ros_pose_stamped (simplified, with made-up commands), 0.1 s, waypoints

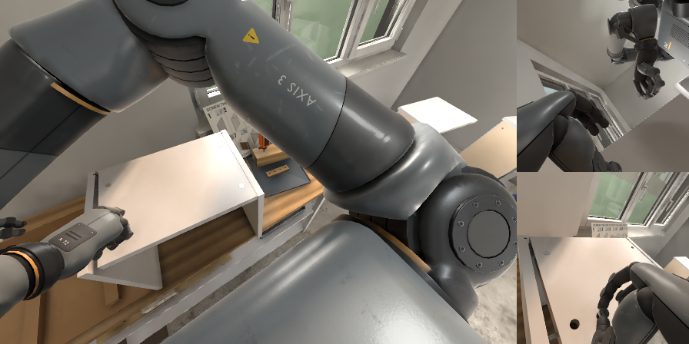R 366 149 1143, 20 11 -97, 54 -84 2, 2, tips 17 32 107, 25 56 109, 6 45 64, -13 42 56. L 491 336 1117, 3 -86 -50, -1 50 -86, 49, tips 17 -14 123, 27 -80 125, 6 -80 124, -13 -40 67. Base. Head -33 54. Camera 111 -38 1519, 50 -32 -80, -54 -84 0
right_pose: {position: {x: 0.3659, y: 0.1493, z: 1.1431}, orientation: {x: -0.953, y: -0.280, z: -0.114, w: 0.024}}
right_gripper: {position: 0.0023}
right_thumb: {thumb_x: 0.0173, thumb_y: 0.0318, thumb_z: 0.1068}
right_index: {index_x: 0.0248, index_y: 0.0563, index_z: 0.1090}
right_middle: {middle_x: 0.0056, middle_y: 0.0450, middle_z: 0.0641}
right_ring: {ring_x: -0.0135, ring_y: 0.0421, ring_z: 0.0564}
left_pose: {position: {x: 0.4909, y: 0.3360, z: 1.1165}, orientation: {x: -0.012, y: 0.867, z: -0.498, w: 0.009}}
left_gripper: {position: 0.0494}
left_thumb: {thumb_x: 0.0170, thumb_y: -0.0138, thumb_z: 0.1232}
left_index: {index_x: 0.0265, index_y: -0.0798, index_z: 0.1248}
left_middle: {middle_x: 0.0056, middle_y: -0.0796, middle_z: 0.1243}
left_ring: {ring_x: -0.0131, ring_y: -0.0405, ring_z: 0.0666}
base: {forward: 0.0000, left: 0.0000, turn_left: 0.000}
head: {pan: -0.568, tilt: 0.934}

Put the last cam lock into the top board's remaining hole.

right_pose: {position: {x: 0.3653, y: 0.1587, z: 1.1322}, orientation: {x: -0.953, y: -0.277, z: -0.116, w: 0.031}}
right_gripper: {position: 0.0000}
right_thumb: {thumb_x: 0.0186, thumb_y: 0.0371, thumb_z: 0.1050}
right_index: {index_x: 0.0249, index_y: 0.0510, index_z: 0.1063}
right_middle: {middle_x: 0.0056, middle_y: 0.0444, middle_z: 0.0648}
right_ring: {ring_x: -0.0133, ring_y: 0.0417, ring_z: 0.0571}
left_pose: {position: {x: 0.4913, y: 0.3349, z: 1.1162}, orientation: {x: -0.008, y: 0.867, z: -0.498, w: 0.003}}
left_gripper: {position: 0.0495}
left_thumb: {thumb_x: 0.0169, thumb_y: -0.0135, thumb_z: 0.1232}
left_index: {index_x: 0.0264, index_y: -0.0800, index_z: 0.1248}
left_middle: {middle_x: 0.0056, middle_y: -0.0792, middle_z: 0.1243}
left_ring: {ring_x: -0.0132, ring_y: -0.0405, ring_z: 0.0667}
base: {forward: 0.0001, left: 0.0000, turn_left: 0.000}
head: {pan: -0.560, tilt: 0.932}
